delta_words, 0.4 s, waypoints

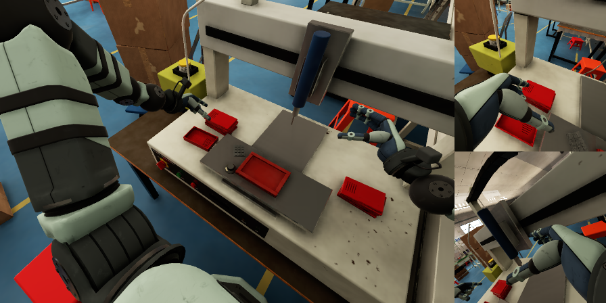R 283 325 345, -81 9 58, 57 -12 81, 81, tips 13 -10 103, 18 89 104, 3 90 105, -11 90 102. L -70 448 526, 77 64 0, 18 -23 -96, 59, tips 13 9 104, 13 -88 104, 6 -37 62, -8 -34 56. Camera 586, 0 79 62, 100 0 0

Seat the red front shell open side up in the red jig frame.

R right 0 tipaway 0 L left 14 down 15 away 4 tipaway 5 cw 21 tipright 1t500500500i500500500m500500500r500500500
